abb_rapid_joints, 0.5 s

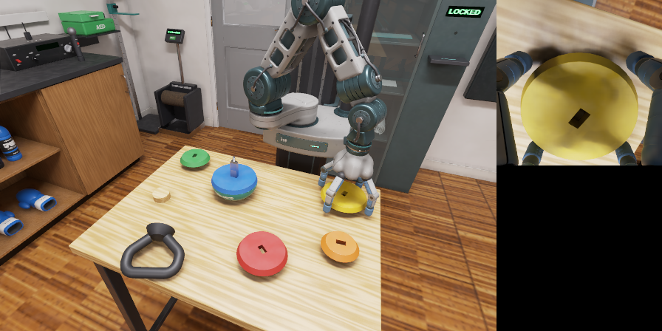R joints 28 -97 24 125 0 31 7, 320 218 28, 0 -1 -100, 47 88 -1, 143, tips 0 -81 157, 81 0 157, 0 81 158, -80 0 158. Torso joints 581. Base. Camera 982 180 558, -76 -31 -58, -38 92 0
MoveAbsJ [27.5,-96.8,24.1,125.2,0.2,31.0,7.3], vmax, fine, tool0;
g_MoveTo 142.6;
Set_thumb [0.0,-80.6,157.4];
Set_index [80.7,0.0,157.4];
Set_middle [0.0,81.0,157.5];
Set_ring [-80.4,0.0,157.7];
Set_torso [581.3];
Set_base [0.0,0.0,0.0];

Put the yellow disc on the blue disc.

MoveAbsJ [27.6,-96.8,24.0,125.3,0.2,30.9,7.3], vmax, fine, tool0;
g_MoveTo 112.5;
Set_thumb [0.0,-40.9,155.3];
Set_index [26.2,0.0,152.3];
Set_middle [0.0,26.0,152.5];
Set_ring [-26.5,0.0,152.5];
Set_base [0.2,0.0,0.0];
